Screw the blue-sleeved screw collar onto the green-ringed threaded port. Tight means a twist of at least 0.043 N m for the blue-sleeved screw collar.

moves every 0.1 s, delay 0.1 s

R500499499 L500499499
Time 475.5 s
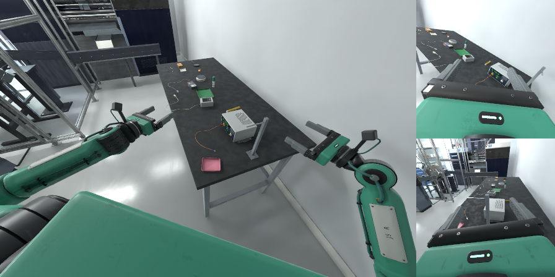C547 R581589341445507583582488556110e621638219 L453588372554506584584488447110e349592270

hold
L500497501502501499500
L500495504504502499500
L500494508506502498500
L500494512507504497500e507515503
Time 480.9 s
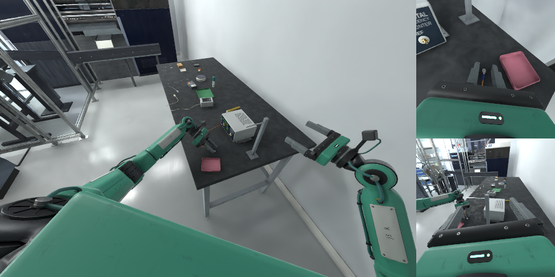C547 R581589340445507583582488556110e621638219 L511659374573556461453500412028e418630317

L500500499501500500500
L500502500
L500504500
L500504500
L500504499
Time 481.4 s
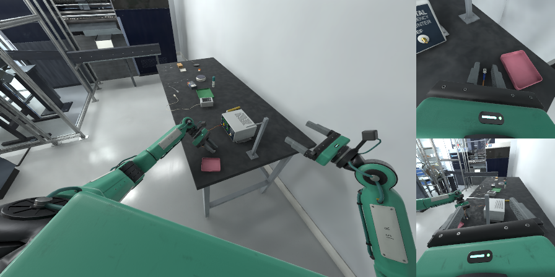C547 R581589340445507583582488556110e621638219 L511660374573556462453500412028e419630317

L499502499
L499501499
L499501499
L500501499
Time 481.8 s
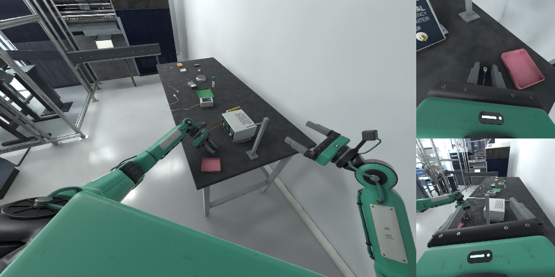C547 R581589340445507583582488556110e621638219 L511661374573556462453500412028e419630317

L500501499
L500502499
L500499499
hold
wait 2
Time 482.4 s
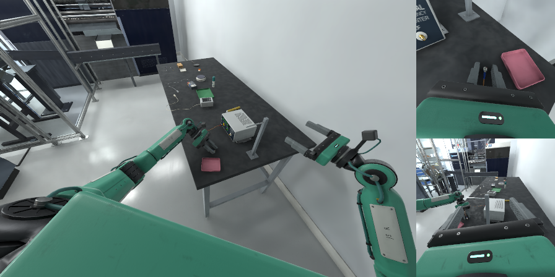C547 R581589340445507583582488556110e621638219 L511662374573556461453500412028e419630317

hold
hold
L499499499500500500472
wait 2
L500499500
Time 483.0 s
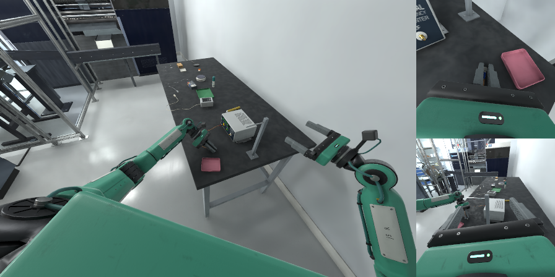C547 R581589340445507583582488556110e621638219 L511662374573556461453500412008e419630317

hold
L500499499
hold
hold
L499496499500499500500
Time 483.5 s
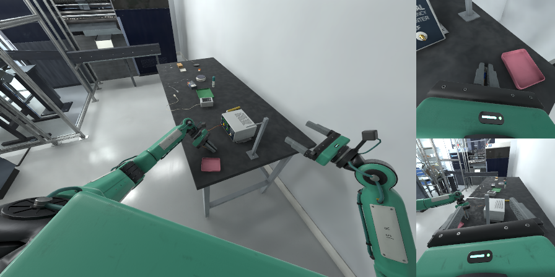C547 R581589340445507583582488556110e621638219 L511662374573556461453500412008e419630317

L500493500500497500500
L500489503498494501500
L501485507496491501500
L502484515494488502500
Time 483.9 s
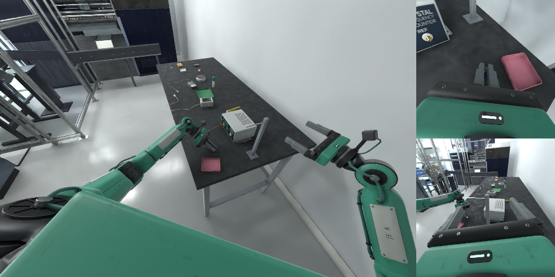C547 R581589340445507583582488556110e621638219 L511658375575556465459498409008e418630317

L503485521491486503500
L505488527488484503500
L507491531485482503500
L509494534482481502500
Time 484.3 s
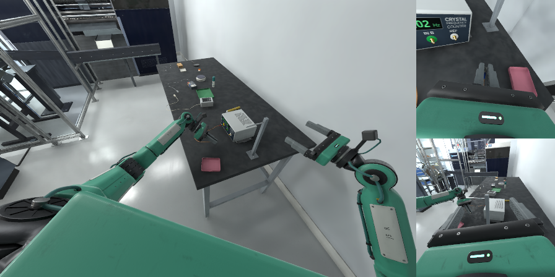C547 R581589340445507583582488556110e621638219 L513653386579555474480482404008e419628320

L509497534480481502500
L509500533479482501500
L510501531479482499500
L512502526480484497500
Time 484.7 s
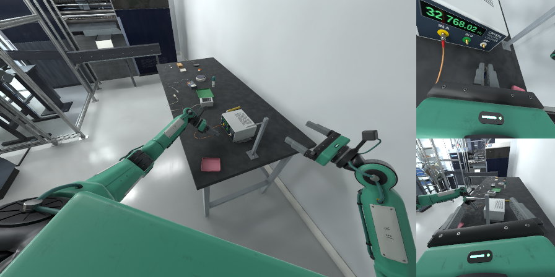C547 R581589340445507583582488556110e621638218 L517652400585549480507452412008e428623326

L511503522481486497500
L511503517484488497500
L510503513487490497500
L508503508490492497500
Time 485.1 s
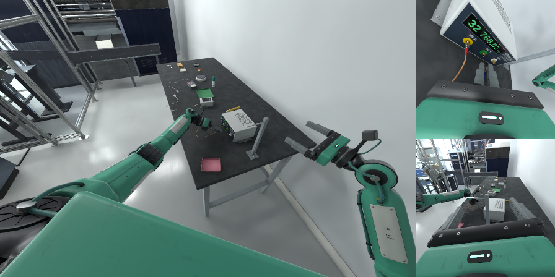C547 R581589340445507583582488556110e621638218 L523654409590540485520430431008e439619331

L505501504494495498500
L503501501497497498500
L501499500498498499500
L500499499
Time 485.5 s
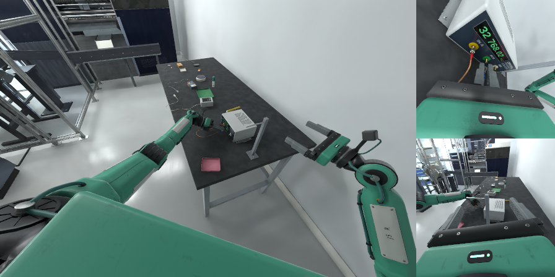C547 R581589340445507583582488556110e621638218 L525655412593536488522424439008e443618332

L500499499
L500499499
L500499499
hold
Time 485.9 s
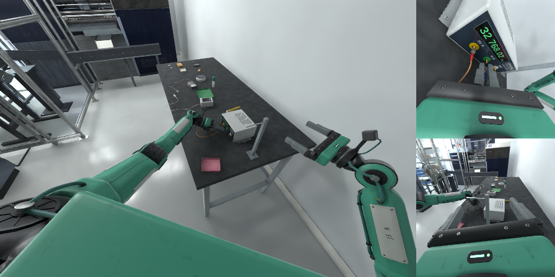C547 R581589340445507583582488556110e621638218 L525655412592536488522424439008e443618332

hold
L500498499
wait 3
L500498499
L502498499500501501500
L504498499500502501500
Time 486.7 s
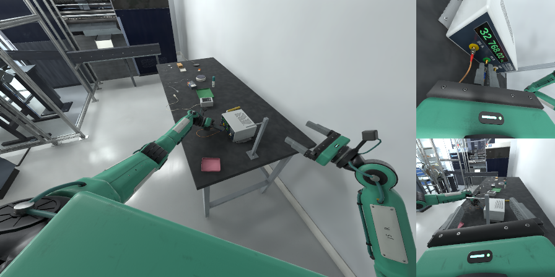C547 R581589340445507583582488556110e621638218 L526655412592536488522424439008e444618332

L505498500
L504498500
L503498500
L502499500
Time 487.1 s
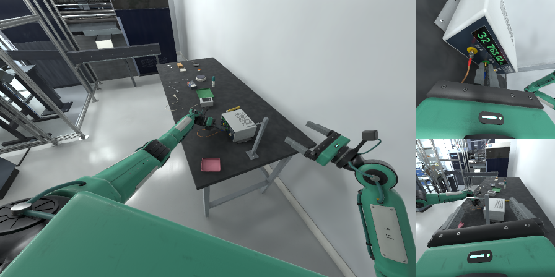C547 R581589340445507583582488556110e620638218 L528655412592537486522424439008e446615333

hold
L501498499
hold
L501499499
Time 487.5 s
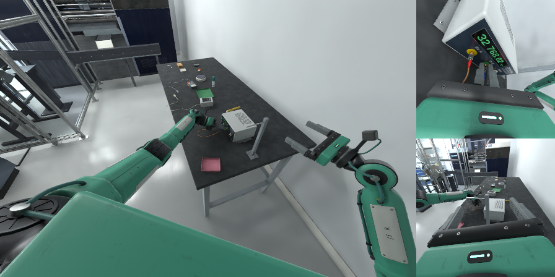C547 R581589340445507583582488556110e621638218 L529655413592537487522424439008e447614334

hold
L500498499
hold
L501498499
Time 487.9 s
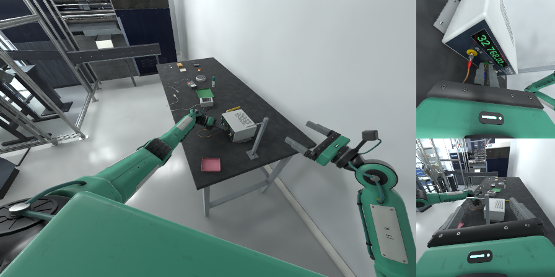C547 R581589340445507583582488556110e621638218 L529655413592537486522424439008e448614334

hold
hold
L500498499504500501500
L500498499508500503500
L500498498514500505500
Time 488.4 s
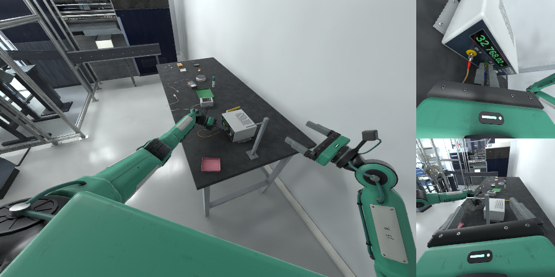C547 R581589340445507583582488556110e621638218 L529655413591539488523426436008e448614334

L500498498519500506500e485515488
L500498498524500508500
L500498498528500510500
L500498497530500511500
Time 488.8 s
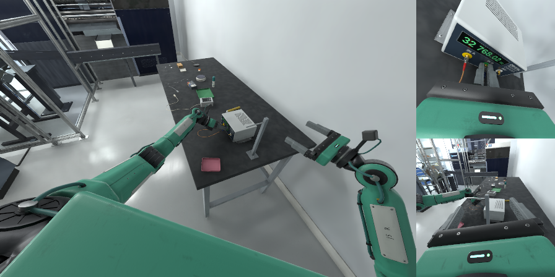C547 R581589340445507583582488556110e621638218 L529655413586551502531453417008e440621330

L500498497530501510500
L500498497525501508500
L500498497518501506500
L500498497510501504500
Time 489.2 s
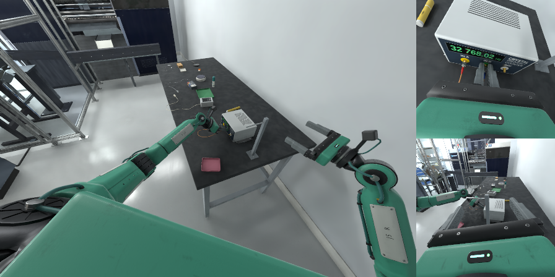C547 R581589340445507583582488556110e621638218 L529655413578558526535495406008e430625325

hold
hold
L500498498
L500498498501501500500
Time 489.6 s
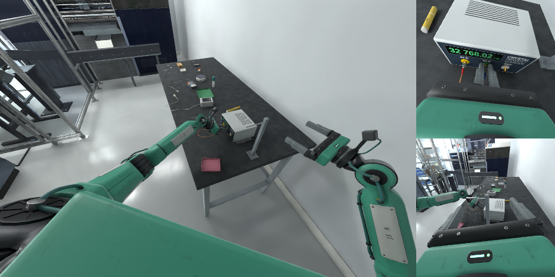C547 R581589340445507583582488556110e621638218 L529655412576558529535501406008e428626324

L500498498508501502500e501504496
L500499498516500506500
L499500498527500510500
L499500498535501513500
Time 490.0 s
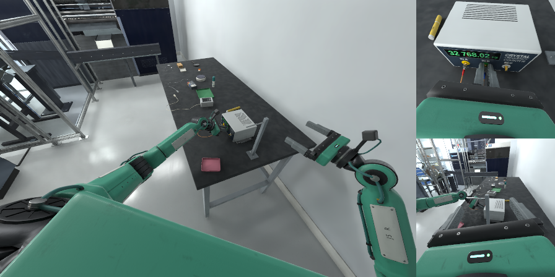C547 R581589340445507583582488556110e621638218 L529655413572557539534520408008e427628322

L499500497537501513500
L499500497534501512500
L499500497525501510500
L499500498516501507512
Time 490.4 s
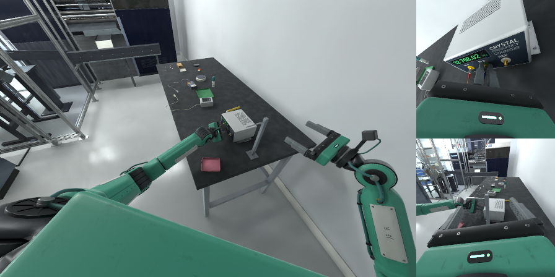C547 R581589340445507583582488556110e621638218 L529655412563541566526570433008e426635313

hold
L499500498502500501500
hold
hold
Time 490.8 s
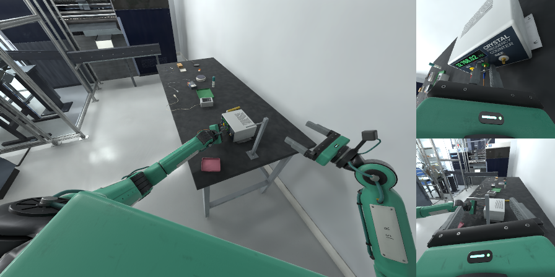C547 R581589340445507583582488556110e621638219 L530655412562536570522577440020e427638310

hold
hold
hold
L498499501494501497500
L498500502486502493500
